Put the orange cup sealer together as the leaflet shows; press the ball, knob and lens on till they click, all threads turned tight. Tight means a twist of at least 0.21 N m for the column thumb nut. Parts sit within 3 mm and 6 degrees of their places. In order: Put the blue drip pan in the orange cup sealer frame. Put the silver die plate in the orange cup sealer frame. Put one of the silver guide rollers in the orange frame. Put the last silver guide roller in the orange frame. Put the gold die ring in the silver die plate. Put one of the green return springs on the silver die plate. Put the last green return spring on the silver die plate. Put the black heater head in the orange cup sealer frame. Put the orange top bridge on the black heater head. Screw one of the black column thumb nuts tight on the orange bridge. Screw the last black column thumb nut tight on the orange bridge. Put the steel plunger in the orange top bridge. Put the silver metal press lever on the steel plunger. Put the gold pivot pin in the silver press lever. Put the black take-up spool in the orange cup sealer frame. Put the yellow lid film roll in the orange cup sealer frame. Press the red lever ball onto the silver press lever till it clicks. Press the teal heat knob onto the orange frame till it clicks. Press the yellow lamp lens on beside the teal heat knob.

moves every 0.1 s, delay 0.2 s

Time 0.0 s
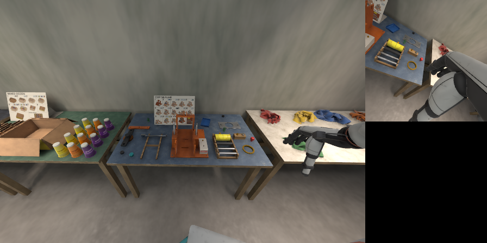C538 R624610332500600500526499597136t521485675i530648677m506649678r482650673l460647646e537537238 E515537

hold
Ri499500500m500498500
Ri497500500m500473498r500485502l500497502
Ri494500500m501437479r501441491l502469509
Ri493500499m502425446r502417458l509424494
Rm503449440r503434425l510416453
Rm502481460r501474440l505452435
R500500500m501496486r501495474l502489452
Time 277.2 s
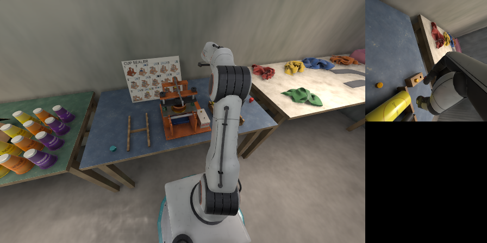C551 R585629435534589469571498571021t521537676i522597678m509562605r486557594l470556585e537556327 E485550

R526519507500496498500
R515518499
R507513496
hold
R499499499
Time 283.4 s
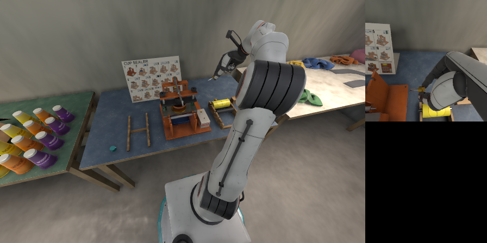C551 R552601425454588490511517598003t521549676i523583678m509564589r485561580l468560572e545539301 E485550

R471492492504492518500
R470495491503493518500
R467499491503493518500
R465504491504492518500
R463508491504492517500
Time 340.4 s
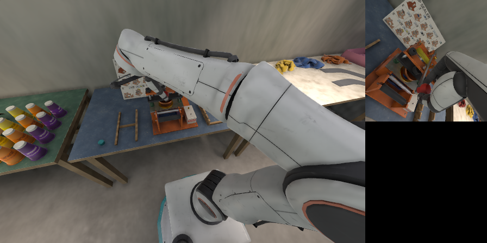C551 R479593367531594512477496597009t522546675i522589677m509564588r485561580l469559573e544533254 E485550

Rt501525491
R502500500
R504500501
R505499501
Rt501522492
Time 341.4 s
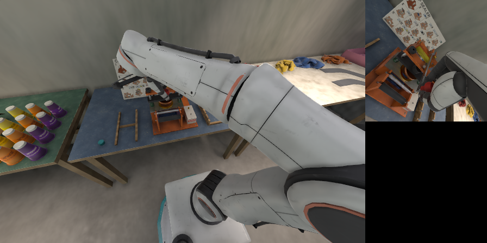C551 R481594367531594511477496597001t522552674i523584676m509564588r485561579l468559572e544534253 E485550

Rt500499500i500501500
Rt500499500
Rt500498499i500501499
Rt500498500i500502500
Rt500489501i499510501m500498504r500498503l501498503
Rt500485501i499514501m500499505r500498505l501497508
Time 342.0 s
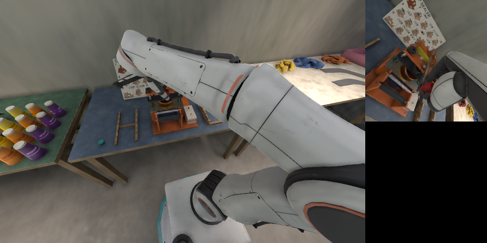C551 R481594367531594511477496597005t522549675i523586676m509564589r485561579l468559572e544534253 E485550

Rt500487501i499511501m500498510r501496507l501498505
Rt500493501i500504501m500500509r500498508l501499503
Ri500501501m500500509l502498504
Rm500500503r500501505
Rm500500503r500500503l501500502
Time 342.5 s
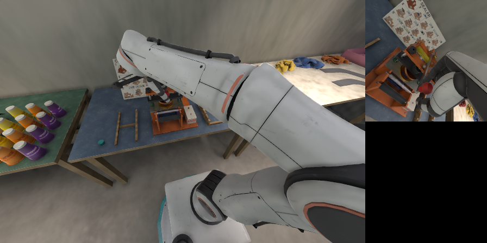C551 R481594367531594511477496597027t521533676i522601678m509562600r486557589l469556579e544534253 E485550

Rm500500503r500500503l500500502
Rl500500502
Rl500500502
hold
Rl500501501
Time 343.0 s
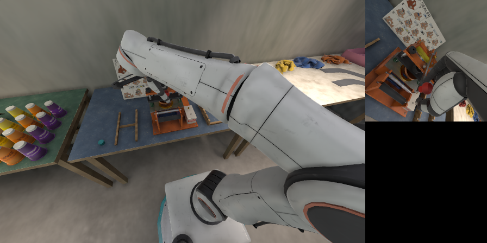C551 R481594367531594511477496597028t521532677i522601678m509562605r486557594l470555584e544534253 E485550

R500497500
R500493500
R500491500
R499490500
R499491501
R500494501
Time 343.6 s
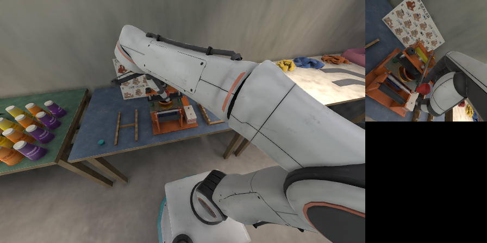C551 R480591367531594511477496597028t521532677i522601678m509562605r486557594l469555585e544533253 E485550

hold
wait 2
Rt500504500i500495500
Rt500505500i500494500
Ri500494500
Rt500504500i500494500
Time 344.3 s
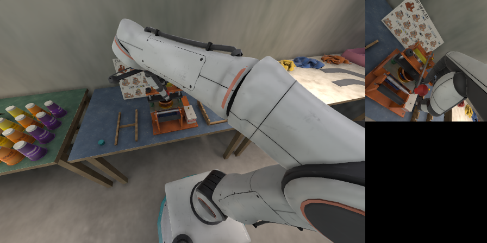C551 R480589368531594511477496597024t521535677i522599678m509562605r486557594l469555585e543533254 E485550

Rt500504500i500494500
Rt500504500i500494500
Rt500499500i500498499
Rt500508498i501490497m500500498r500500498l501500499
Rt501519495i502481494m500499495r500500496l501501496
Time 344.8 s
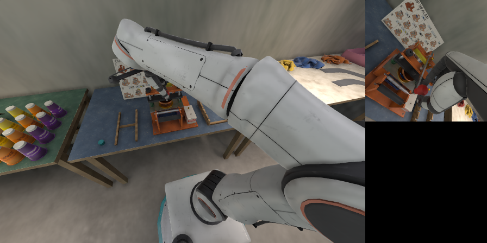C551 R480589368531594511477496597016t522539677i522591679m509562605r486557594l469555585e543533254 E485550

Rt503529491i504474491r500500496
Rm500500495r500500496l501501496
Rm500500495r500500496l501501497
Ri504475491m500500496r500501496l501501497
Rm500500496r500501496l500501497
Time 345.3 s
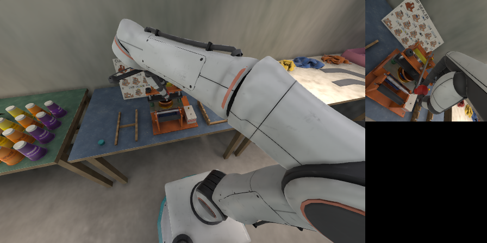C551 R480589368531594511477496597013t521540676i522588678m509562600r486557589l470557580e543533254 E485550

Rm500500496r500501496l500501497
Rm500500496r500501496l500501497
Rm500500496r500501496l500501497
hold
R501501499m499502498r499502498l500501498
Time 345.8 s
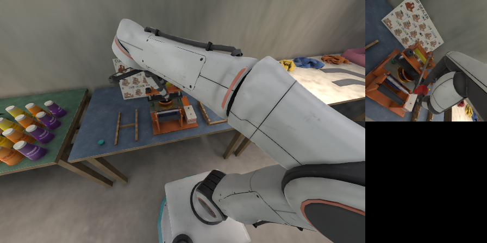C551 R480589368531594511477496597013t521540676i522588678m510562592r486558582l470559574e543533254 E485550

R501503499
R501504500
R500504500
R500505500
R501506500
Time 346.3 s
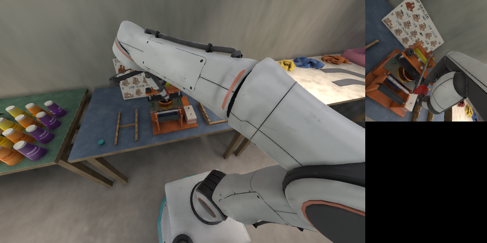C551 R480590367531594511477496597014t521541676i522588678m509564590r486560580l469560572e544533254 E485550

R501507500
R501508500
R501509500
R501510500
hold
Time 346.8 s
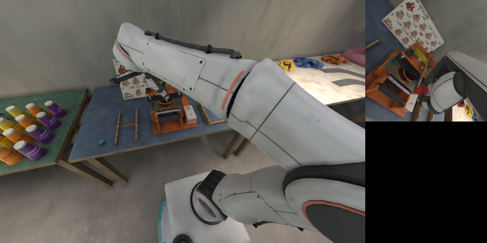C551 R480591368531594512477496597014t520541676i522589678m509564590r486560580l469560572e544533254 E485550

hold
R502506501
R503504501
hold
hold
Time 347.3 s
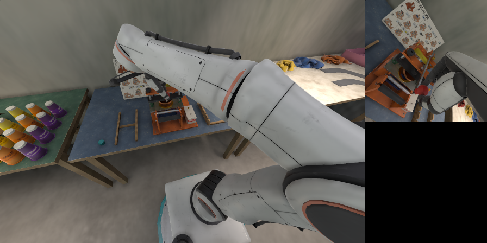C551 R480591368531594512477496597014t520541676i522588678m509564590r486560580l469560572e544533254 E485550

hold
R501500500500500500500
hold
hold
hold
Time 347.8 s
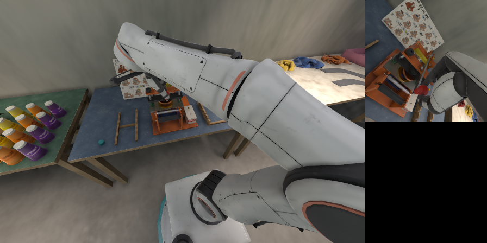C551 R480590368531594512477496597014t520541676i522588678m509564590r486560580l469560572e544533254 E485550

R501500500
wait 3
Rt502519495i503482494m500500499
Rt501506499i501495499m500500499
Rt500499500i500501500m500500501r501500500l499500500
Rt500499500i500501500m500500501
Rt500498500i500501500
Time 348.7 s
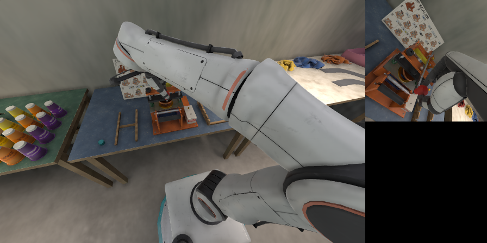C551 R480590367531594512477496597017t520539676i522590678m509564590r486560580l468560572e544533254 E485550

Rt501498500i500502500r499500500l501500500
Rt501494500i500507500m500500503r499499502l501500502
Rt501492500i499510500r499498506l502496504
Rt501496500m500498510r500499505l501498504
Ri500503500r500499509l501498507
Rm500500505r500499507
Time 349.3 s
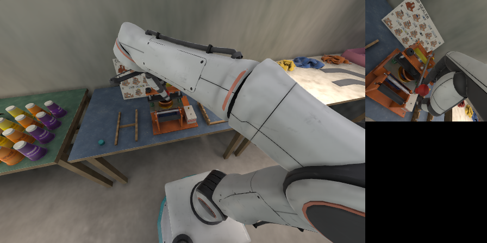C551 R480590367531594512477496597027t521533676i522598678m509564592r486559583l469558574e544533254 E485550

Rm500500503r500499506l500500504
Rm500500503r500500503l500500502
Rm500500503r500500502l501500502
Rm500500503
R500499500m500500503l501499502
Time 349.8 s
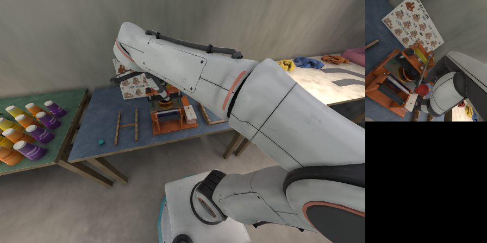C551 R480590367531594512477496597028t521532676i522601678m509562602r486557593l469556582e544533254 E485550

R501496500
R502493501
R501487501
R499484500
R496487500
R491493501
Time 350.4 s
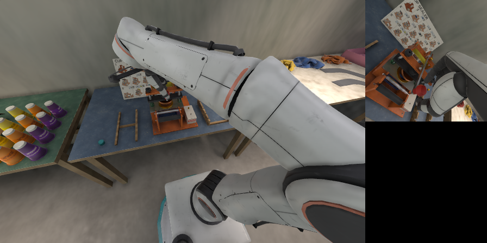C551 R480586368531594512477496597028t521532676i522601678m509561605r486557594l470555584e543533254 E485550

R486500501499499500500
R481505500499499501500
R477509499499499501500
R474511498499498502500
R470514497499498503500
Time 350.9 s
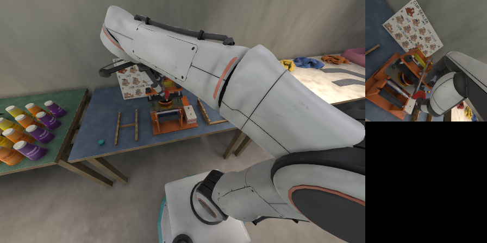C551 R474585368530595511476496597028t521532676i522601678m509561605r486557594l470555584e541533257 E485550

R465517494499498504500
R461520492499497504500
R458522490498496505500
R458524488498495506500
R459525486498495506500
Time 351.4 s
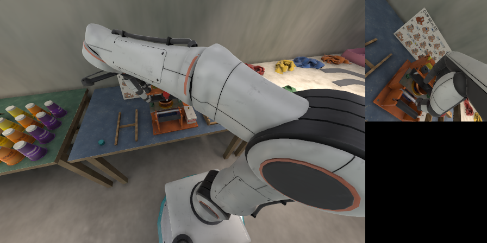C551 R456593365526596510472497596028t521532676i522601678m509561605r486557594l470555584e535532264 E485550

R459526485498496506500
R460526485498496506500
R460527484498495507500
R461527484498495507500
R462527484497496506500
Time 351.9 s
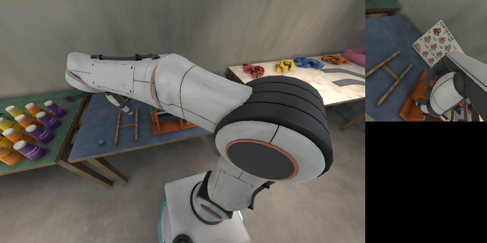C551 R432607358517598508465498594028t521532676i522601678m509561605r486557594l470555584e526532271 E485550

R462527484497496506500
R461527484498496506500
R461527484498496506500
R460528485498496506500
R461527487499497506500
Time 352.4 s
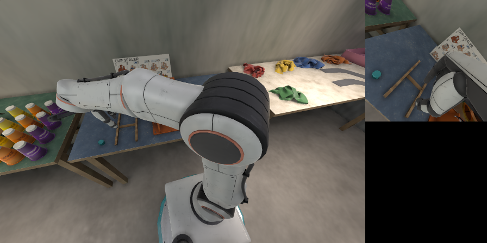C551 R410623349508600505458499591028t521532676i522601678m509561605r486557594l470555584e514533275 E485550

R460528487499497505500
R462528488499498504500
R469528491499499503500
R477528495500499503500
R489524498
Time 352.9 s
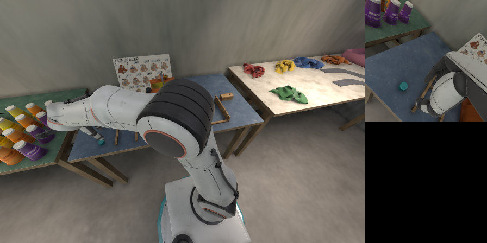C551 R386640341501600502453499588028t521532676i522601678m509561605r486557594l470555585e495540280 E485550

R498518500
R501509500
hold
hold
hold
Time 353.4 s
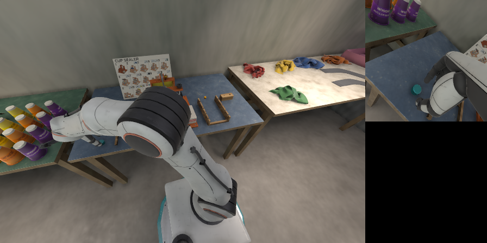C551 R381651340499600502452498588028t521532676i522601678m509561605r486557594l470555585e491543282 E485550

hold
R501499501
R499503502
R497508502
R496512502
R496513503
R498512502
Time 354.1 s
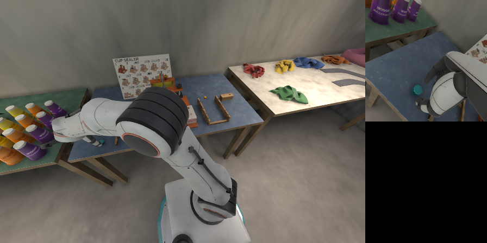C551 R380653341499600502452498588028t521532676i522601678m509561605r486557594l470555585e488544283 E485550

R499509501
R500507500
R500505500
hold
hold
